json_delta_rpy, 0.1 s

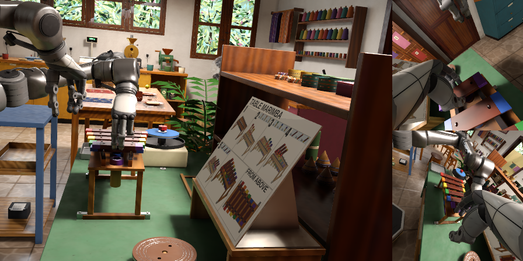R 504 58 336, -1 -1 -100, -8 100 -1, 50, tips 13 18 134, 25 84 135, 7 84 135, -11 44 71. L 541 239 222, 0 0 -100, -61 79 0, 31, tips 15 -27 134, 26 -74 135, 7 -74 135, -11 -46 60. Base. Camera 1225 -682 521, -42 88 -21, 89 44 9

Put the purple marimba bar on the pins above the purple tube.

{"left": {"position": {"x": -0.1, "y": -0.7, "z": -2.4}, "grip": 0.16}}
